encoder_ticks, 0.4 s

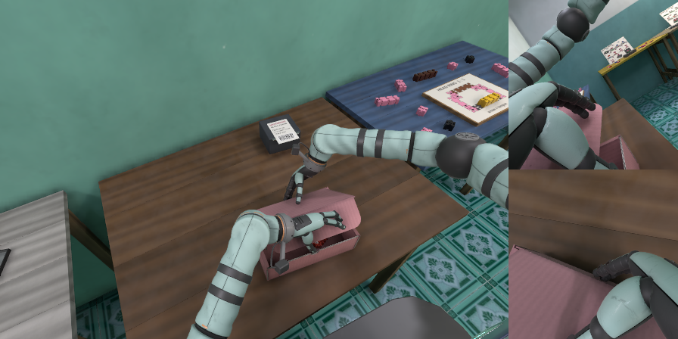R joints 66 32 -70 60 121 -74 80, 511 -46 110, -58 61 -55, 66 -4 -75, 81, tips 13 -11 103, 18 89 104, 4 93 105. L joints 28 22 -35 102 108 -73 -16, 344 -45 168, -25 -50 -83, -13 86 -48, 75, tips 11 5 104, 18 -83 106, 3 -83 106. Torso joints 351. Base. Camera 118 209 768, 62 -23 -75, -40 -91 -5
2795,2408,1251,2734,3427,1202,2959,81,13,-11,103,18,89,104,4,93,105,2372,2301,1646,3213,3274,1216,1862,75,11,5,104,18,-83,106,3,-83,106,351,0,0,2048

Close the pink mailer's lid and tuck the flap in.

2792,2411,1250,2743,3425,1204,2959,73,13,-10,103,18,89,104,2,80,106,2294,2260,1680,3238,3122,1270,1719,72,2,3,103,18,-83,106,3,-83,106,351,0,0,2048
